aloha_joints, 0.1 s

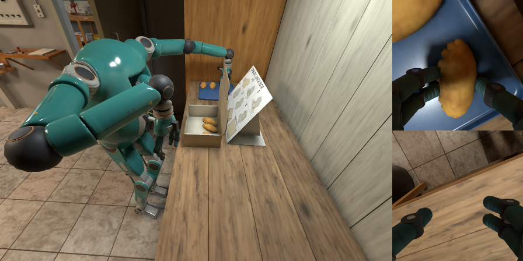R joints 58 80 -38 126 96 -98 -21, 348 -288 155, 0 0 -100, 17 99 0, 58, tips 0 -38 145, 12 37 147, -12 37 147. L joints 60 73 -61 45 94 -80 -136, 468 618 20, -2 0 -100, 50 87 0, 37, tips 0 28 145, 12 -26 146, -12 -27 146. Torso joints 487. Base. Camera 542 -701 599, -17 76 -62, 97 23 2
[1.043, 1.279, -1.058, 0.792, 1.640, -1.395, -2.371, 0.29, 0.000, 0.028, 0.145, 0.012, -0.026, 0.146, -0.012, -0.027, 0.146, 1.015, 1.398, -0.658, 2.199, 1.667, -1.719, -0.370, 0.46, 0.000, -0.038, 0.145, 0.012, 0.037, 0.147, -0.012, 0.037, 0.147, 0.487, 0.000, 0.000, 0.000]

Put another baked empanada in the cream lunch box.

[1.072, 1.307, -1.095, 0.824, 1.662, -1.405, -2.355, 0.17, 0.000, 0.022, 0.144, 0.012, -0.021, 0.145, -0.012, -0.023, 0.146, 1.012, 1.398, -0.660, 2.198, 1.665, -1.717, -0.372, 0.47, 0.000, -0.038, 0.146, 0.012, 0.037, 0.147, -0.012, 0.038, 0.147, 0.488, 0.000, 0.000, 0.000]
